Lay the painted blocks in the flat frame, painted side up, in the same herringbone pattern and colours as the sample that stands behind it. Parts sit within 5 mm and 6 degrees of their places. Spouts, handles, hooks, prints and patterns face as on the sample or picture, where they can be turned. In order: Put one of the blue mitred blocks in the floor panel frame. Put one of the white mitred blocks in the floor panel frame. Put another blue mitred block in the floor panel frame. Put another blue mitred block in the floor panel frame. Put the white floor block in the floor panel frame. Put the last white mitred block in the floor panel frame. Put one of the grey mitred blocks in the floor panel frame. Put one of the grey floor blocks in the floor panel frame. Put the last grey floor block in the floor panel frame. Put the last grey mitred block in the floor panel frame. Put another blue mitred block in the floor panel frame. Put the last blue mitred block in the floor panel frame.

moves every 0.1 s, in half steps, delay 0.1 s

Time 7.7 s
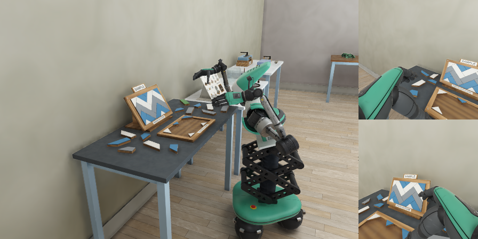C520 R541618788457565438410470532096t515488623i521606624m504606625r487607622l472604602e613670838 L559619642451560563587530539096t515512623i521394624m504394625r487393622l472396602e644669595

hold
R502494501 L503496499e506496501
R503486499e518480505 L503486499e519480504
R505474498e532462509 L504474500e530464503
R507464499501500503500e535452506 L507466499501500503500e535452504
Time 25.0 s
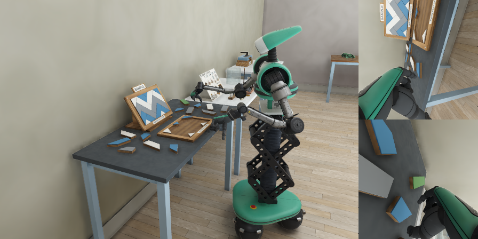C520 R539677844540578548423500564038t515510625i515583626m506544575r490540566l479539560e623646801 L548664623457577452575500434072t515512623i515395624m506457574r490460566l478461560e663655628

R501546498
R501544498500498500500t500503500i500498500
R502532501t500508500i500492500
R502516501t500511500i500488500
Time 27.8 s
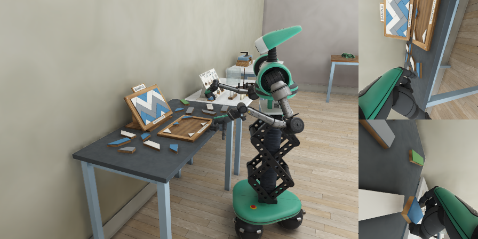C520 R574673847540578548423500563028t515517624i515576625m506545563r490543556l478542551e656652811 L548664623457577452575500434072t515512623i515395624m506457574r490460566l478461560e663655628

R583500508
R553500505
R528500504501502498500
R511502501
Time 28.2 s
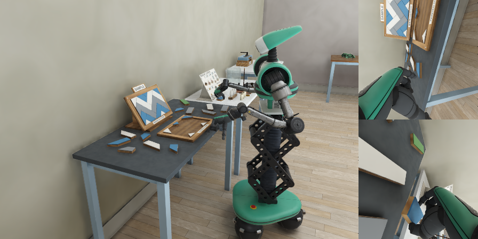C520 R593673848540578548423501563028t515517624i515576625m506545563r490543556l478542551e676650811 L548664623457577452575500434072t515512623i515395624m506457574r490460566l478461560e663655628

hold
hold
hold
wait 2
B501502501
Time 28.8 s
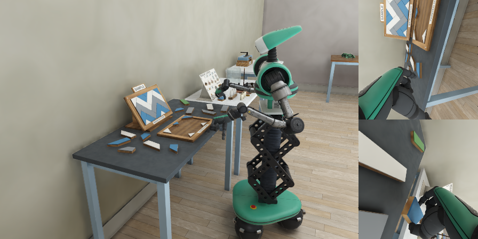C520 R594673848541577548423501564028t515517624i515576625m506545563r490543556l478542551e676650811 L548664623457577452575500434072t515512623i515395624m506457574r490460566l478461560e663655628

B504506502
B508511503
B511517505
B515522507
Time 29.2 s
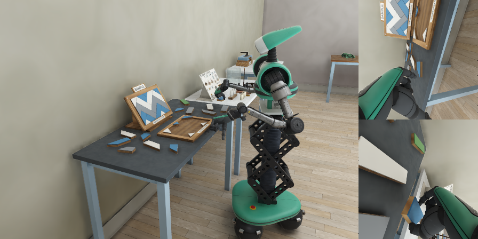C520 R591673846540578548423501563028t515517624i515576625m506545563r490543556l478542551e673650809 L547663620457576451575500434072t515512623i515395624m506457574r490460566l478461560e661655626

B518527509
B522532510
B524536511
B527540513
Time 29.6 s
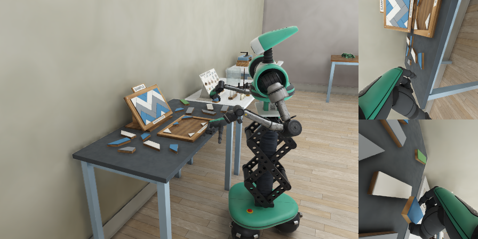C520 R578673835539578549421501561028t515517624i515576625m506545563r490543556l478542551e661650800 L539663608459576450577500436072t515512623i515395624m506457574r490460566l478461560e654655616

B529545514
B532548515
B534551516
B536554517
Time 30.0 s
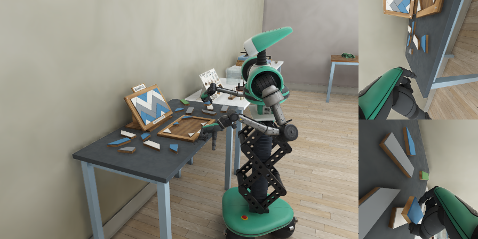C520 R554673812537577551418501558028t515517624i515576625m506545563r490543556l478542551e636650778 L526664583461577449580500440072t515512623i515395624m506457574r490460566l478461560e638655595

B537556518
B538558519
B539560519
B540560519
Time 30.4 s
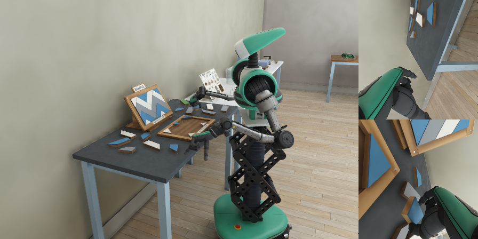C520 R531673788535577553416501554028t515517624i515576625m506545563r490543556l478542551e617650761 L514664558464577447583500444072t515512623i515395624m506457574r490460566l478461560e627655578

B540560519
B540560519
B539560519
B538559518
